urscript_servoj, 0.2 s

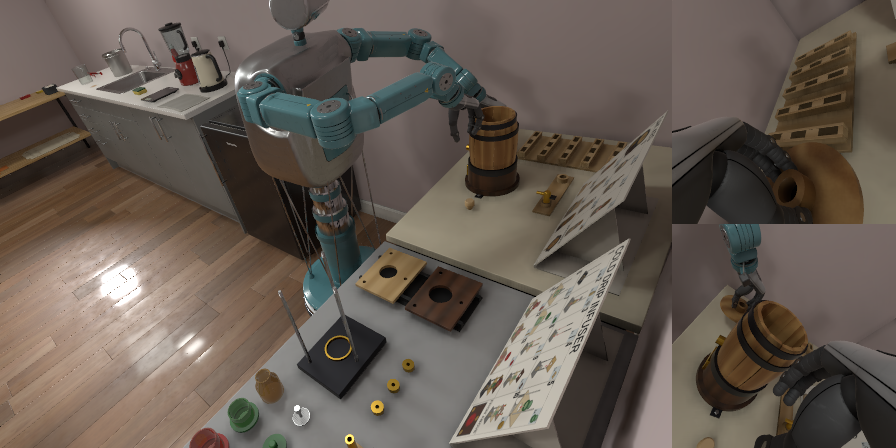R joints 93 17 -84 78 89 -57 -5, 551 25 1033, 0 0 -100, 44 90 0, 42, tips 15 18 124, 24 75 125, 7 75 125. L joints 67 61 -84 96 34 -65 87, 532 405 856, 0 0 -100, -81 -58 0, 32, tips 15 -21 124, 24 -68 126, 6 -68 126. Torso joints 326. Base. Camera 899 -987 1575, -54 60 -60, 82 53 -21
servoj([1.6215, 0.3004, -1.4678, 1.3559, 1.5481, -0.9997, -0.0824]) # right
rq_move(144) # right
set_thumb([0.015, 0.018, 0.124]) # right
set_index([0.024, 0.075, 0.125]) # right
set_middle([0.007, 0.075, 0.125]) # right
servoj([1.1709, 1.0643, -1.4665, 1.6708, 0.5955, -1.1368, 1.5243]) # left
rq_move(171) # left
set_thumb([0.015, -0.021, 0.124]) # left
set_index([0.024, -0.068, 0.126]) # left
set_middle([0.006, -0.068, 0.126]) # left
set_torso([0.326])
set_base([0.000, 0.000, 0.0000])

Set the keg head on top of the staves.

rq_move(143) # right
servoj([1.2536, 1.0980, -1.4157, 1.7728, 0.6784, -1.2416, 1.4407]) # left
rq_move(210) # left
set_thumb([0.016, -0.037, 0.121]) # left
set_index([0.023, -0.060, 0.124]) # left
set_middle([0.006, -0.061, 0.123]) # left
set_base([0.000, 0.000, -0.0001])
